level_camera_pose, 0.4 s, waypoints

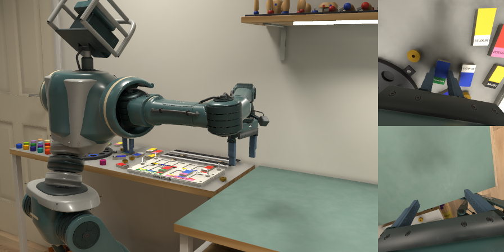R 176 351 1258, 1 100 0, -63 0 -77, 110. L -288 495 1881, 0 100 1, 79 1 -61, 29. Base. Camera 514, 0 19 98, 100 -1 0
R544588565501600500437500423110 L428624720500600501579501439029 B500500500

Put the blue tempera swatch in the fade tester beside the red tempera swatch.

L430611717500600501579501439021
